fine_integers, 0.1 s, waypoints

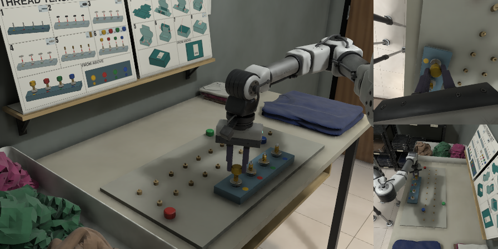R 542 131 93, 1 0 -100, 82 57 0, 27. Base. Camera -42 793 597, 70 -59 -40, -64 -77 0
54245,13094,9310,14495,27804,7,2666,0,0,0

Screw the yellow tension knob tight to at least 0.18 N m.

54293,13057,9335,15996,26973,116,3666,33,-24,-1
